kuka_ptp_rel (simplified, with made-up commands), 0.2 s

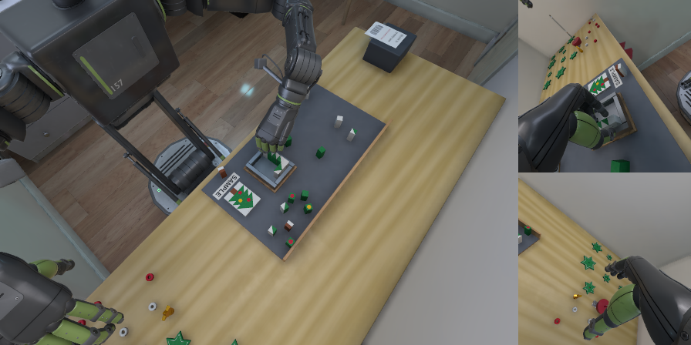R joints 90 64 -52 105 -104 97 -145, 479 -335 274, 0 0 -100, 100 0 0, 96, tips 15 -12 123, 21 106 124, 4 106 125, -13 107 122, -28 104 102. L joints 74 47 -71 101 102 -67 -38, 456 113 72, 2 -2 -100, -7 100 -2, 10, tips 15 -28 125, 15 -65 125, 7 -43 72, -10 -40 64, -21 -39 58. Torso joints 374. Base. Camera 673 -151 672, -28 28 -92, 77 64 -4

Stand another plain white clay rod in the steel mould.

L: PTP_REL {A1 0.55, A2 2.48, A3 1.16, A4 -1.56, A5 0.31, A6 -1.13, A7 0.17}
L: GRIP(10.4)
L: SET_middle({middle_x -1.0, middle_y 0.6, middle_z 1.6})
L: SET_ring({ring_x 0.1, ring_y -0.1, ring_z 1.7})
